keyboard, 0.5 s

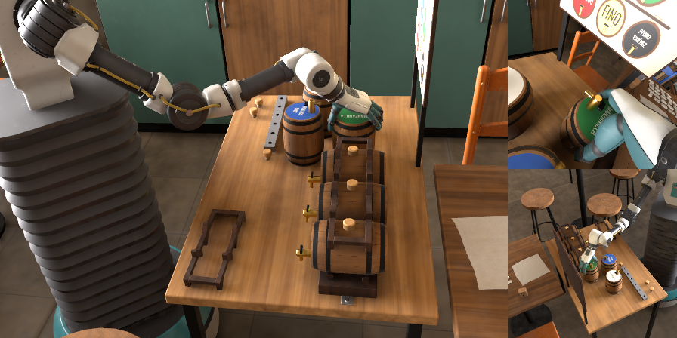R 181 798 1213, -3 99 17, 99 0 13, 96, tips 15 -9 123, 21 108 122, 4 110 123, -12 107 121, -29 104 102. Base. Camera 918, -6 60 79, 100 10 0

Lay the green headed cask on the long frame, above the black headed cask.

> d1 r26 x7 index 0 -1 0 ring 0 -10 2
